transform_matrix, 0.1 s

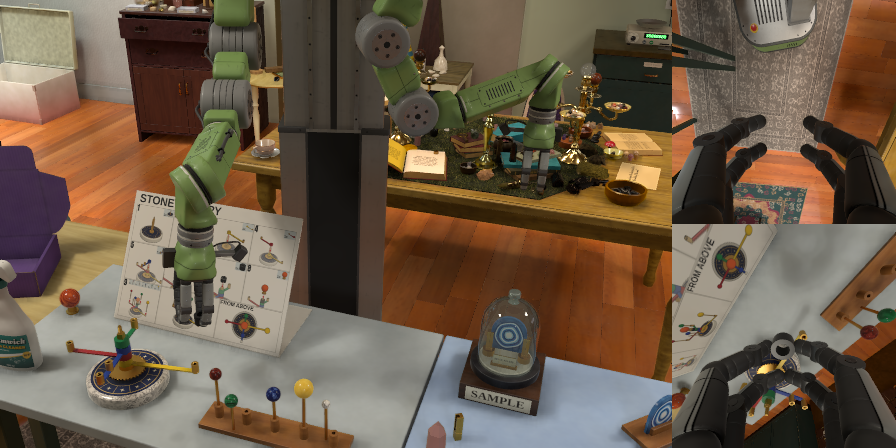R 556 -205 144, 6 -12 -99, 91 41 0, 20, tips 18 -19 146, 18 18 146, -18 7 143, -18 -7 143. L 22 480 195, 0 0 -100, -98 18 0, 40, tips 18 28 147, 18 -28 147, -18 -28 147, -18 28 146. Base. Camera 1533 123 847, -88 -6 -46, -7 100 0
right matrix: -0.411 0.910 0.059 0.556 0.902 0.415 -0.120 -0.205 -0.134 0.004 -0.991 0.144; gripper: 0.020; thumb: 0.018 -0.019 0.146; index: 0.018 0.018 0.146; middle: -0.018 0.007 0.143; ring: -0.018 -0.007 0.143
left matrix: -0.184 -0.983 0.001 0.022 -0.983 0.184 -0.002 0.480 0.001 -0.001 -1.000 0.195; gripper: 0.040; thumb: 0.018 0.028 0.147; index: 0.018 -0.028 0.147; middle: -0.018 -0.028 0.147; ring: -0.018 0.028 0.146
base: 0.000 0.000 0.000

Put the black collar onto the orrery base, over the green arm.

right matrix: -0.353 0.934 0.053 0.565 0.926 0.357 -0.127 -0.256 -0.137 0.004 -0.991 0.155; gripper: 0.005; thumb: 0.018 -0.011 0.143; index: 0.018 0.006 0.142; middle: -0.018 0.005 0.142; ring: -0.018 -0.006 0.142
left matrix: -0.184 -0.983 -0.001 0.022 -0.983 0.184 -0.001 0.480 0.001 0.001 -1.000 0.194; index: 0.018 -0.028 0.146; middle: -0.018 -0.028 0.146
